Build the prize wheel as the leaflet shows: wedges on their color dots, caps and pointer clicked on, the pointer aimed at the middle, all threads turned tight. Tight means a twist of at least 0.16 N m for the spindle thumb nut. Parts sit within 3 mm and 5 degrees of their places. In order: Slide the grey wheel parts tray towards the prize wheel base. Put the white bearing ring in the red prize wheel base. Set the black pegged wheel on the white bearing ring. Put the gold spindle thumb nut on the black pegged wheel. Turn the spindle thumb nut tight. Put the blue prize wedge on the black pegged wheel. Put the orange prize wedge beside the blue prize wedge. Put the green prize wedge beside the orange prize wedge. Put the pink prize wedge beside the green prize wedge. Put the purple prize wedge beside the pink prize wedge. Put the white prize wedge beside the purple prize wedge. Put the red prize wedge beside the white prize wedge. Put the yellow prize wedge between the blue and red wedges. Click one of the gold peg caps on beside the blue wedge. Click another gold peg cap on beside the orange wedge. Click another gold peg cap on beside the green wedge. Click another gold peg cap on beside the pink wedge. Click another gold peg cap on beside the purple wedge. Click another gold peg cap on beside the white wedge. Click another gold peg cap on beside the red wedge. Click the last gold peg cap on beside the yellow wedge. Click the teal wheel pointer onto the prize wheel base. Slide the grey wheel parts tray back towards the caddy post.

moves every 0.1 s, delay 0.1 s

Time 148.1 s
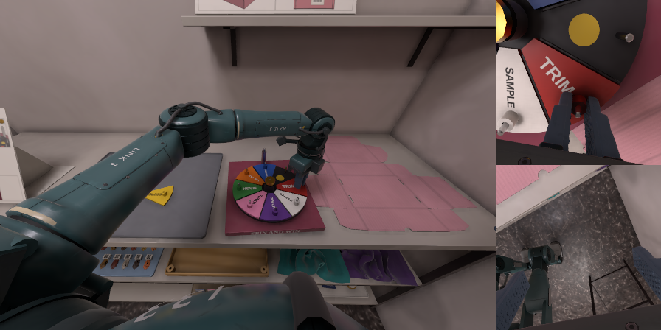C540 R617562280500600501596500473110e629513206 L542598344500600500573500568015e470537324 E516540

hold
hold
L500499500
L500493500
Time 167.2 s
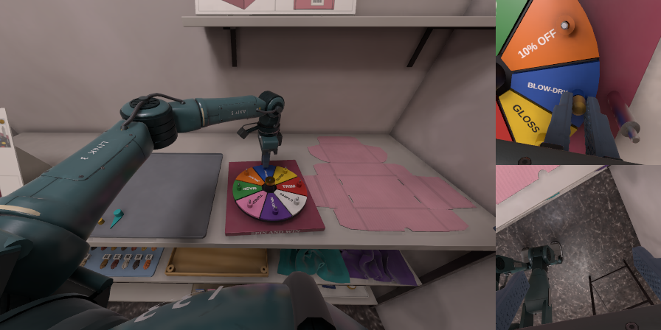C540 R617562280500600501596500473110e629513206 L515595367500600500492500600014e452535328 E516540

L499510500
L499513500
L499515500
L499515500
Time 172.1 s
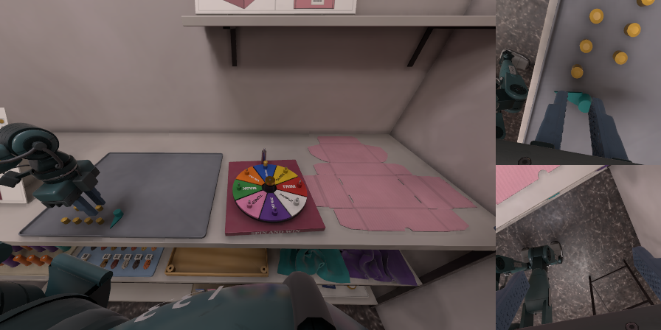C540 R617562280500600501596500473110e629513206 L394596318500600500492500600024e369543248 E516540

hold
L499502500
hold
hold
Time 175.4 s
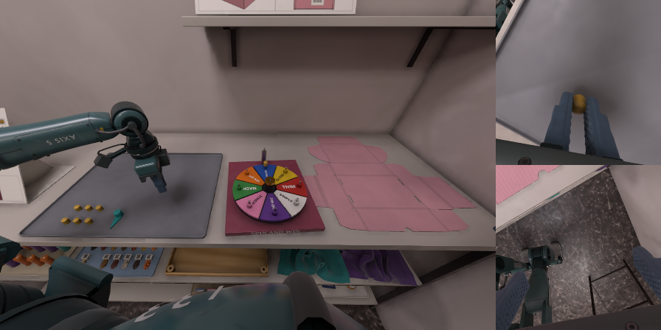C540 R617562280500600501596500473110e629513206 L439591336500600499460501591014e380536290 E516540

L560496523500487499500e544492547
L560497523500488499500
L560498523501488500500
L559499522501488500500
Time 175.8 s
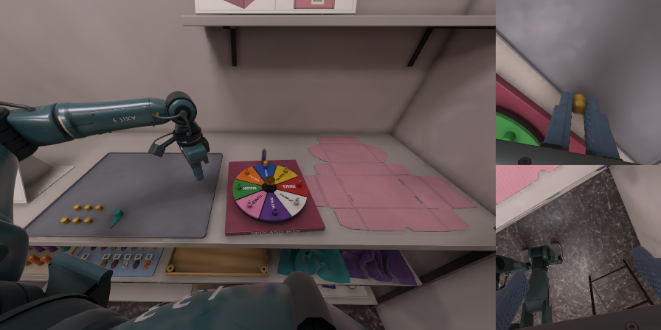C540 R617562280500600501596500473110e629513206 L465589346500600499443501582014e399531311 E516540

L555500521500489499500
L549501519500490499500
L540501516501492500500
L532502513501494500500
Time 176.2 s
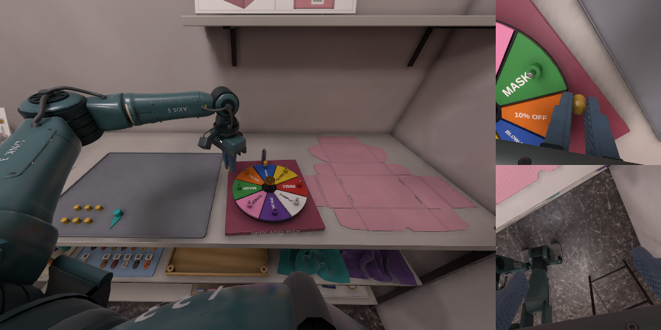C540 R617562280500600501596500473110e629513206 L488589354500600499431501572014e420530323 E516540

L522502509501495499500
L515502506
L507501503500499500500
L502500501
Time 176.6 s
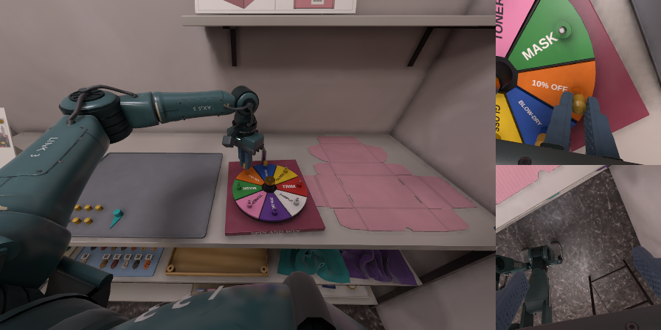C540 R617562280500600501596500473110e629513206 L498589358500600500426500567014e431531326 E516540

hold
hold
L500501501
L500503501
L500504501
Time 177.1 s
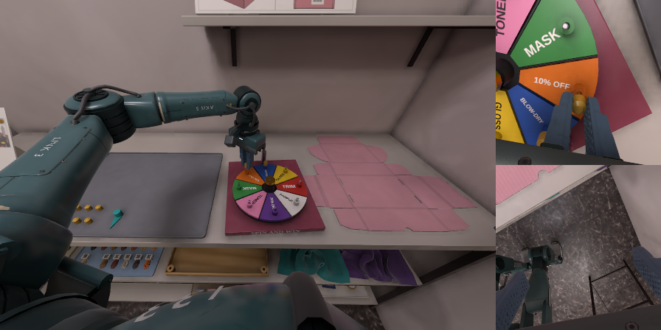C540 R617562280500600501596500473110e629513206 L499590359500600500426500567014e432531326 E516540

L500505500
L500506500
L500507500
L500506500
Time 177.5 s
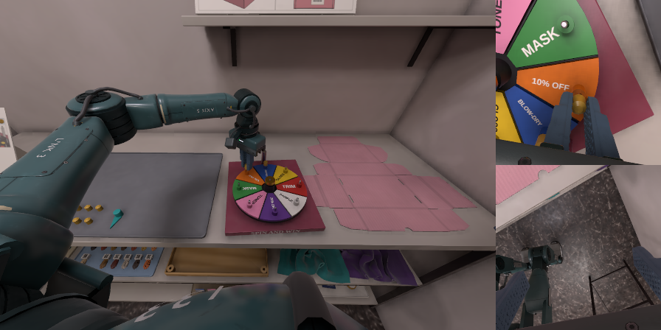C540 R617562280500600501596500473110e629513206 L499592359500600500426500567014e432532326 E516540

L500506500
L500506500
L500506500
L500506500
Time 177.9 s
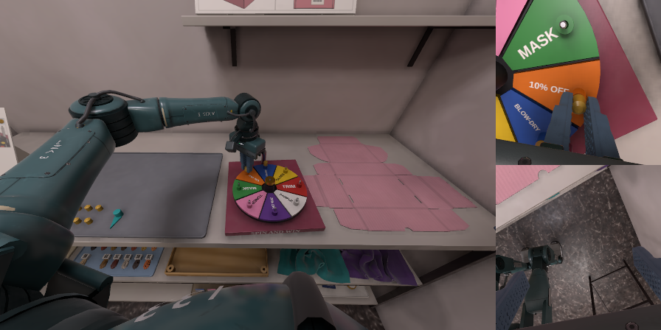C540 R617562280500600501596500473110e629513206 L499594359500600500426500567014e432533326 E516540

L500507500
L500509500
L500512500
L500514500e501501500
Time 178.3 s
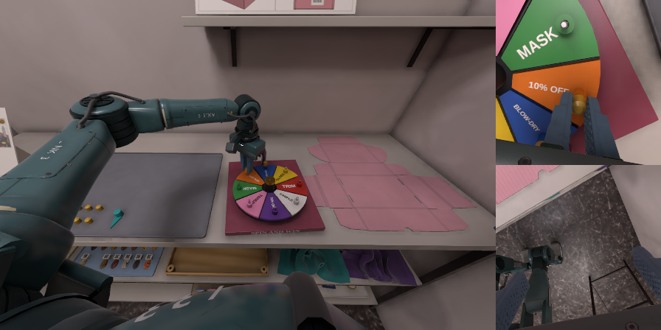C539 R617562280500600501596500473110e629513206 L499595359500600500426500567014e432534327 E516540

L499515499e500501500
L500501501e500502500
L500501500
hold
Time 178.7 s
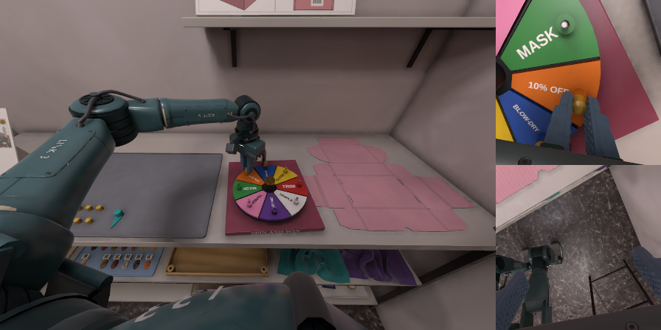C539 R617562280500600501596500473110e629513206 L499595359500600500426500567014e432533327 E516540

hold
hold
L499502500500500500500
L499502499500500500510
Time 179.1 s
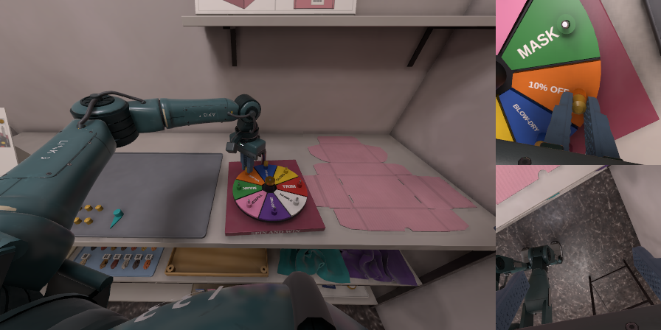C540 R617562280500600501596500473110e629513206 L499595359500600500426500567014e432533326 E516540

hold
hold
hold
L500497500
L500492500
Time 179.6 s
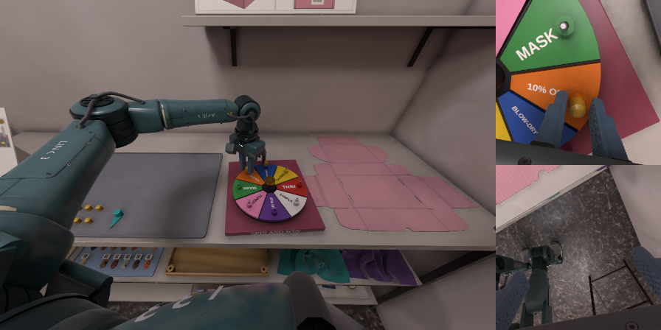C540 R617562280500600501596500473110e629513206 L499595359500600500426500567024e432534326 E516540

L497486499
L487484496
L475485493
L460489490
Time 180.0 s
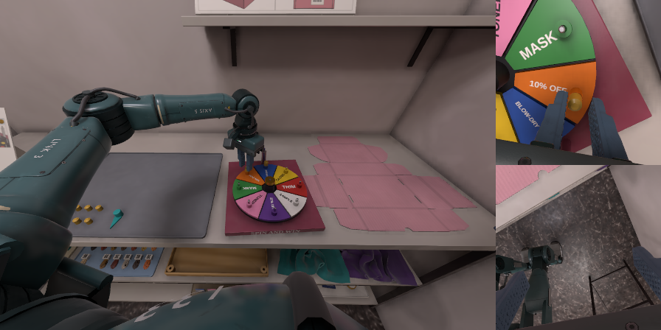C540 R617562280500600501596500473110e629513206 L497591358500600500426500567024e429532325 E516540

L450493488
L442497485
L438500483
L436502483
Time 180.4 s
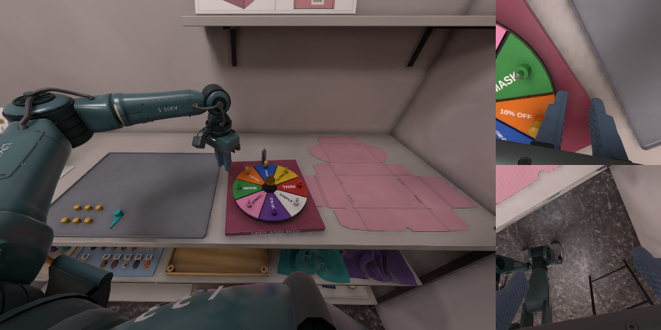C540 R617562280500600501596500473110e629513206 L477587353500600500426500567024e410531318 E516540

L436502484
L436503484
L436503483
L436504483
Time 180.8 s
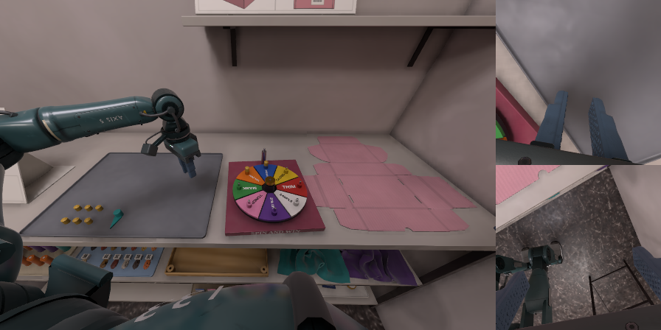C540 R617562280500600501596500473110e629513206 L450588346501600500426500567024e389534302 E516540

L436504484
L436505484
L437506483
L437507483500500501500
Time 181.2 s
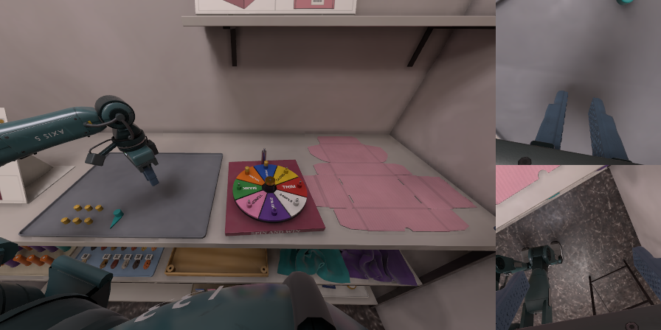C540 R617562280500600501596500473110e629513206 L423590339501600500426501567024e375537281 E516540

L438508484e489508456
L443509486e493509462
L451510487
L460510490
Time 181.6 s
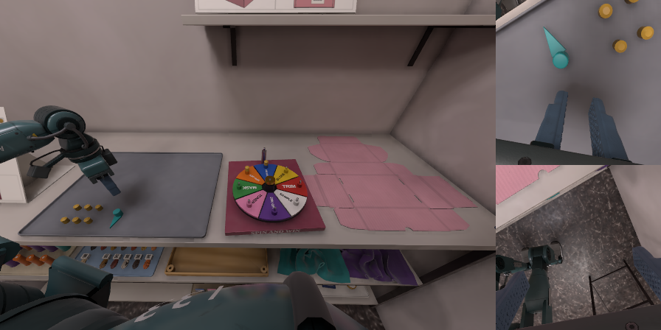C540 R617561280500600501596500473110e629513206 L398593332500600500426500567024e370540263 E516540

L469511492
L480510495
L490509497
L496505499
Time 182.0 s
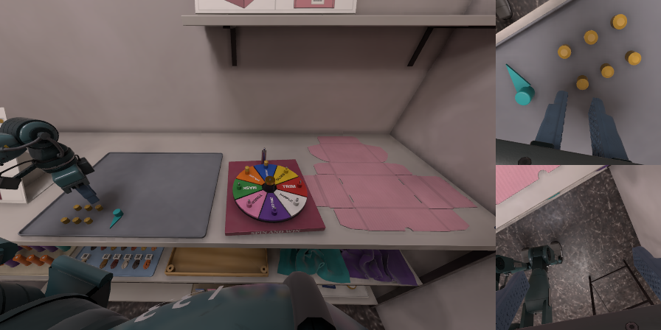C540 R617561280500600501596500473110e629513206 L384597329500600500426500567024e369541255 E516540

hold
hold
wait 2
L500507500
L500515500
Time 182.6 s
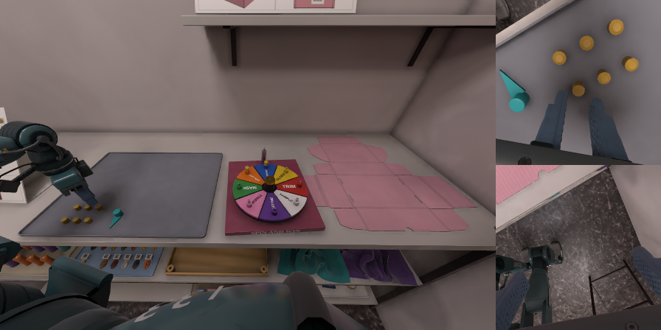C540 R617561280500600501596500473110e629513206 L383598328500600500426500567024e369541255 E516540

L499519500
L500518500
L500515500
L500511500
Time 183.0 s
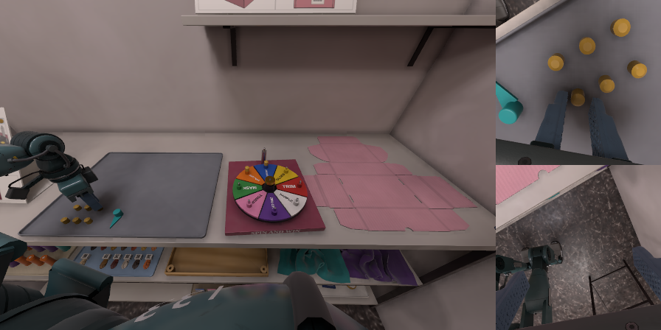C540 R617561280500600501596500473110e629513206 L383605328500600500426500567024e369541255 E516540

L500506500
hold
hold
L500500500500500500476
hold
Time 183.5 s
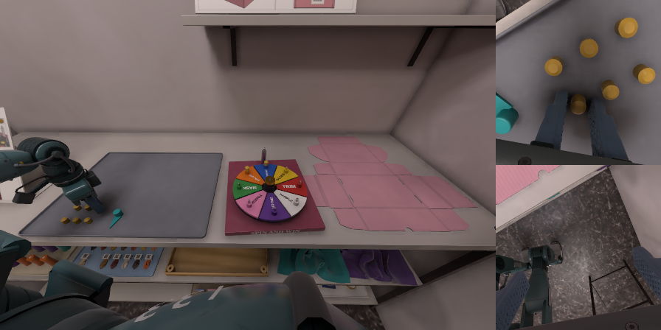C540 R617561280500600501596500473110e629513206 L383608328500600500426500567024e369540256 E516540

hold
hold
hold
hold
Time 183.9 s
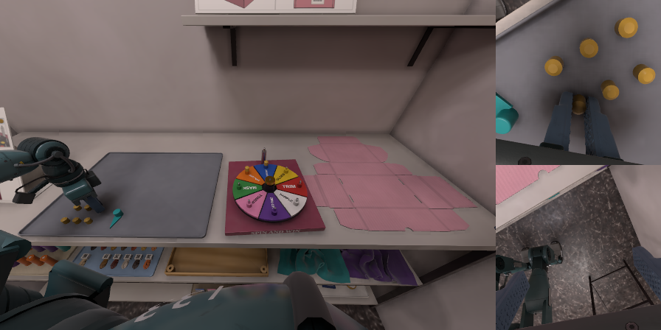C540 R617561280500600501596500473110e629513206 L383608328500600500426500567014e369540256 E516540

L500499500
L500494500e500503497
L501487500e500504497
L506481501500499500500
L515477502500497500500
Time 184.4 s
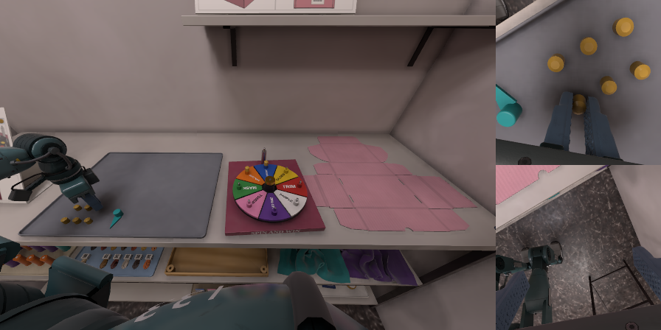C540 R617562280500600501596500473110e629513206 L383605328500600500425500567014e369542255 E516540

L529478503500495500500
L542480504500492500500
L552484506499490500500
L557486507499488500500
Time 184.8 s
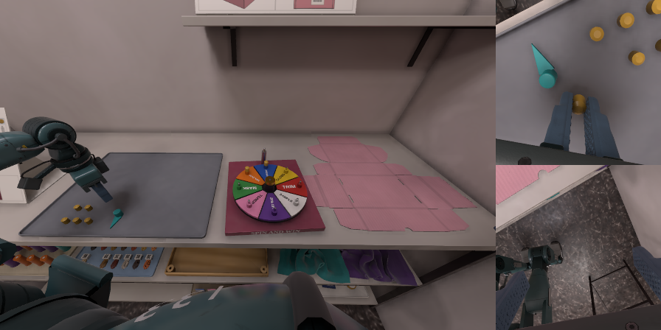C540 R617562280500600501596500473110e629513206 L397596330500600500420499560014e369541259 E516540

L560489507500488499500
L561491506500488499500
L561492507500487499500
L561494507500487500500
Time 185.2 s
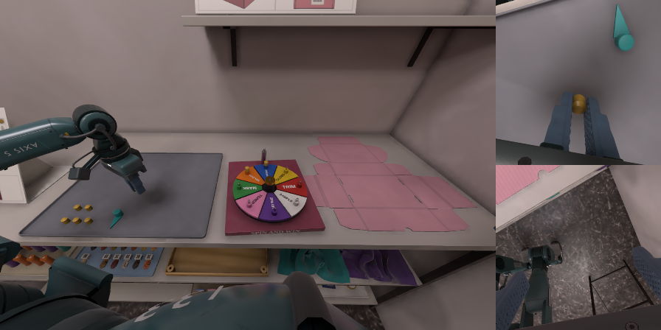C540 R617562280500600501596500473110e629513206 L422591333500600500411500545014e372538274 E516540

L561495507500488500500e525489547
L562496507500488499500e528487547
L561495508500487499500e533489546
L561497507500487500500e538491545
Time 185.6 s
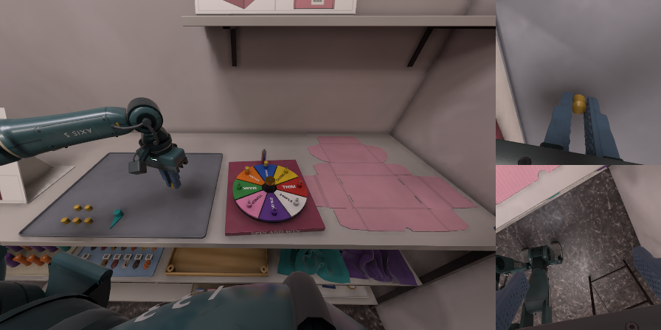C540 R617562280500600501596500473110e629513206 L448589336500600500404500528014e382534294 E516540

L561498507500487500500e542491542
L560499507500488499500
L556500506500489499500
L550500505500490499500
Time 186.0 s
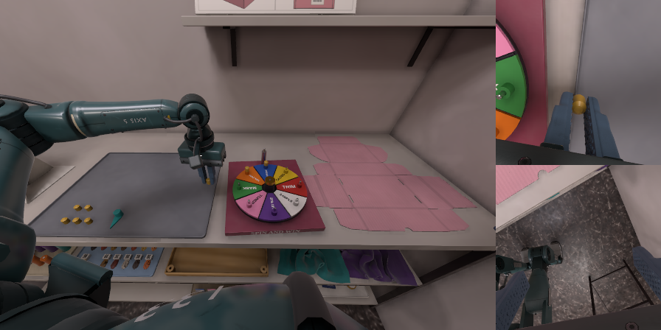C540 R617562280500600501596500473110e629513206 L473588339500600500401500511014e400531312 E516540

L542501505500491500500
L533501504500493500500
L523502503501495500500
L515502502501497499500
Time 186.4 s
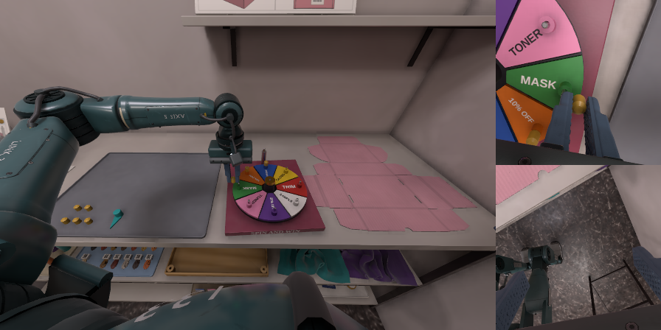C540 R617562280500600501596500473110e629513206 L490589341500600499400500499014e417530321 E516540

L507501501
L502500500
L500500500
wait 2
L500502501
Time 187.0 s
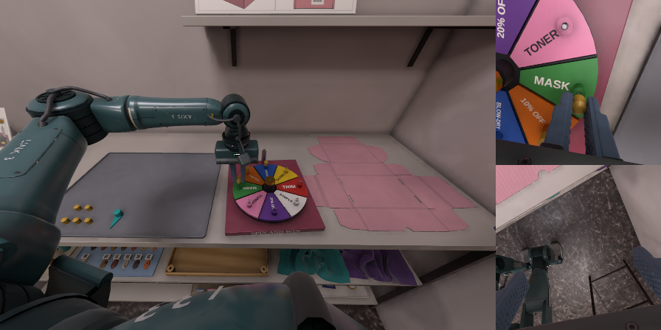C540 R617562280500600501596500473110e629513206 L493589341500600500400500497014e420530323 E516540

L499504501
L499506501
L500506500
L500506500
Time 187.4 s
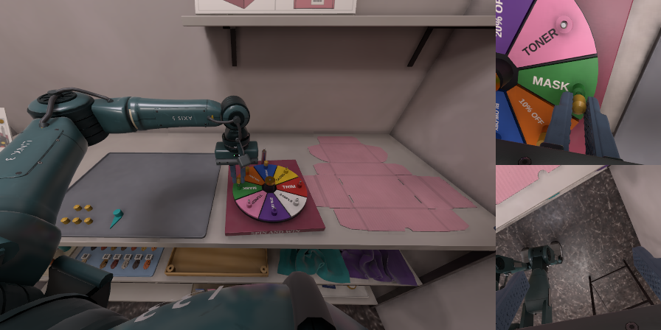C540 R617562280500600501596500473110e629513206 L493591341500600500400500497014e420531323 E516540

L500506500
L500506500
L500506500
L500506500
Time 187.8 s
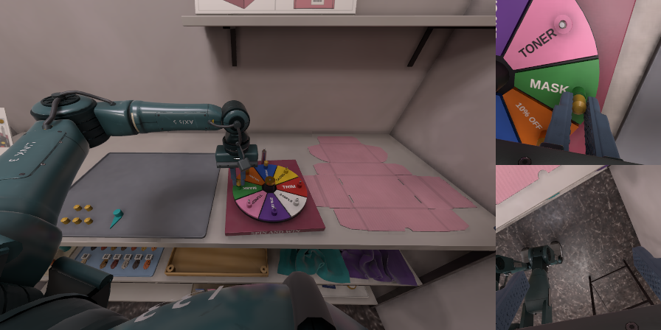C540 R617562280500600501596500473110e629513206 L493593341500600500400500497014e420532323 E516540

L500506500
L500506500
L500507500
L500510500
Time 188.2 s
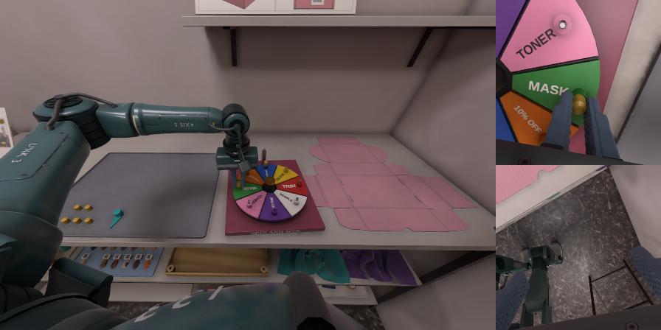C540 R617562280500600501596500473110e629513206 L493595342501600501400501497014e420533323 E516540

L500512500
L500514500
L500501501500500500500
hold
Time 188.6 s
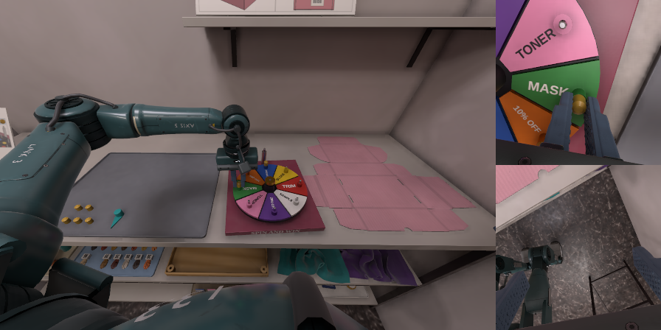C539 R617562280500600501596500473110e629513206 L493595342501600501400501497014e420533324 E516540

hold
hold
hold
hold
L500500500
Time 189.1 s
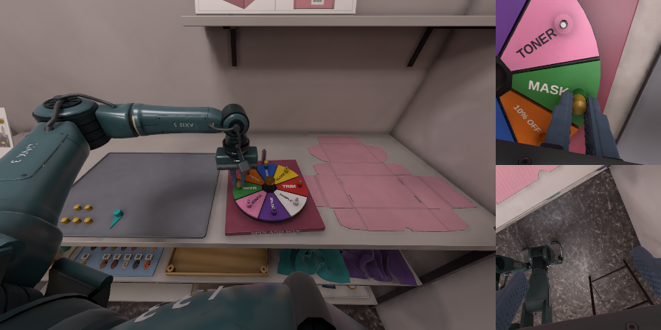C540 R617562280500600501596500473110e629513206 L493595342501600501400501497014e420533323 E516540

hold
hold
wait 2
L500500500
hold
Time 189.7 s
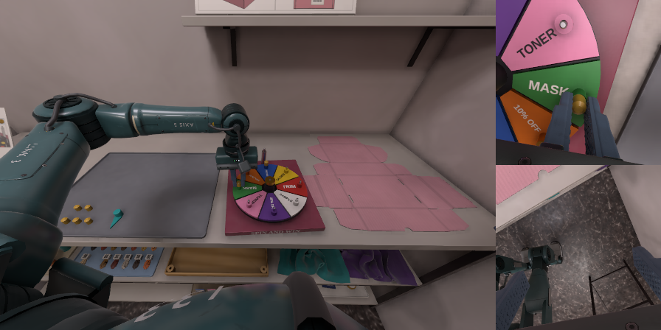C540 R617562280500600501596500473110e629513206 L493595342501600501400501497014e420533323 E516540

hold
hold
L500501500500500500510
hold
hold
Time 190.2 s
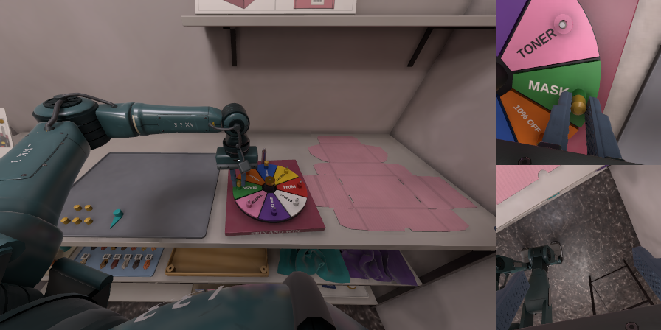C540 R617562280500600501596500473110e629513206 L493595342501600501400501497021e420533323 E516540

hold
L500498500
L500493500499500501500
L497488499
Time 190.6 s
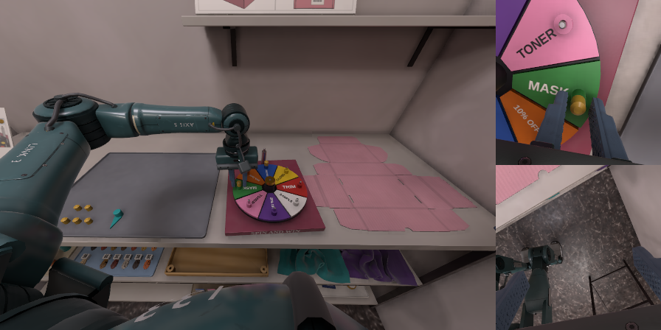C540 R617562280500600501596500473110e629513206 L493594342500600501400500497024e420533323 E516540

L488485497500498500500
L476484494500496500500
L463486492500493500500
L453490490500491500500
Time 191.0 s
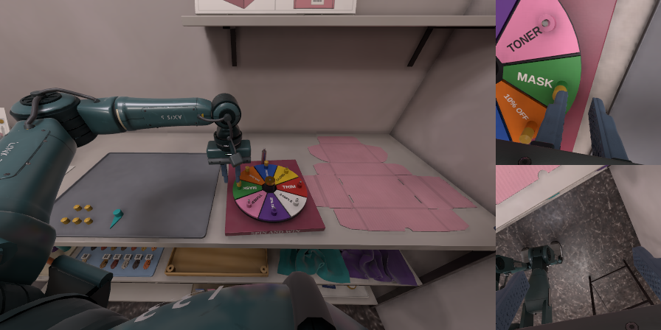C540 R617562280500600501596500473110e629513206 L486588340500600500400500493024e415531321 E516540

L444493488500490500500
L440495486500489500500
L438497486499489500500
L438498486499489500500
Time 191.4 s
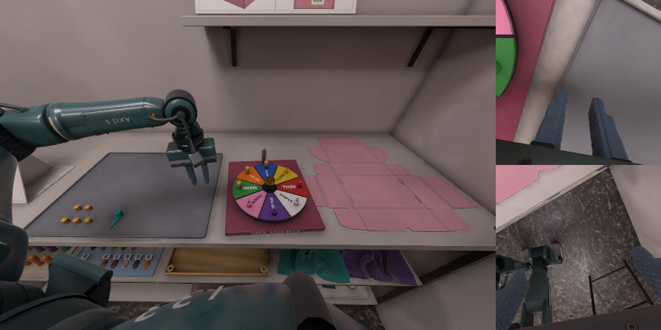C540 R617562280500600501596500473110e629513206 L462585335500600501402501478024e395531308 E516540

L438499487500489501500
L439501487500489501500
L439503487500489501500
L438504486499488501500
